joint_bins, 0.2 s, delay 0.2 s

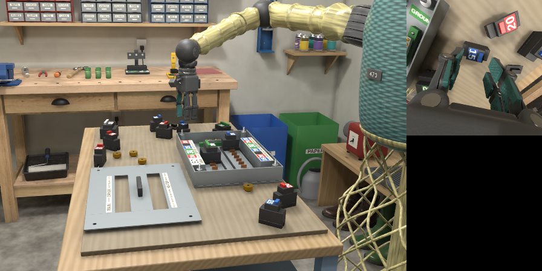R joints 107 78 59 113 -93 -75 21, 614 -494 105, 1 0 -100, 22 -97 0, 48. Torso joints 749. Base. Camera 1054 1020 528, -30 -90 -31, -95 31 2

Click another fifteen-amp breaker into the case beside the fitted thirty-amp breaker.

127 126 127 127 127 128 125 110 128 128 128 128
